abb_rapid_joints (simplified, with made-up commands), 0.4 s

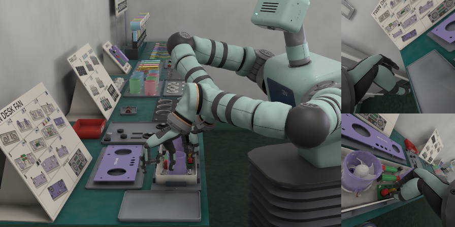R joints 121 30 -101 117 -130 120 -52, 413 -53 50, -1 0 -100, 50 -87 0, 2, tips 14 28 105, 13 48 106, 6 36 56. L joints 89 76 -64 115 90 -87 90, 569 220 132, 0 0 -100, -100 0 0, 36, tips 13 -6 104, 13 -73 105, 5 -36 62. Torso joints 152. Base. Camera 781 1331 618, -21 -93 -29, -98 22 -1
T_ROB_R: MoveAbsJ [121.4,30.0,-100.6,116.8,-130.4,119.6,-52.2], v10, fine, tool0;
T_ROB_R: g_MoveTo 1.9;
T_ROB_R: Set_thumb [13.7,27.9,104.7];
T_ROB_R: Set_index [13.3,48.3,105.6];
T_ROB_R: Set_middle [5.8,36.5,56.0];
T_ROB_L: MoveAbsJ [88.9,75.9,-63.7,115.2,89.7,-87.1,90.0], v10, fine, tool0;
T_ROB_L: g_MoveTo 36.1;
T_ROB_L: Set_thumb [12.9,-6.0,104.2];
T_ROB_L: Set_index [13.1,-72.9,104.9];
T_ROB_L: Set_middle [5.2,-36.4,62.4];
Set_torso [151.5];
Set_base [0.0,0.0,0.0];

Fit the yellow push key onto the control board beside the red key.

T_ROB_R: MoveAbsJ [120.4,30.0,-100.3,116.9,-131.7,120.4,-52.4], v20, fine, tool0;
T_ROB_R: g_MoveTo 0.0;
T_ROB_R: Set_thumb [14.6,34.1,103.2];
T_ROB_R: Set_index [14.2,41.9,103.6];
T_ROB_R: Set_middle [5.8,36.4,55.8];
T_ROB_L: MoveAbsJ [89.1,76.0,-63.7,115.3,89.9,-87.2,90.1], v10, fine, tool0;
T_ROB_L: g_MoveTo 36.2;
T_ROB_L: Set_thumb [13.0,-5.8,104.2];
T_ROB_L: Set_index [13.2,-73.1,104.9];
T_ROB_L: Set_middle [5.1,-36.6,61.6];
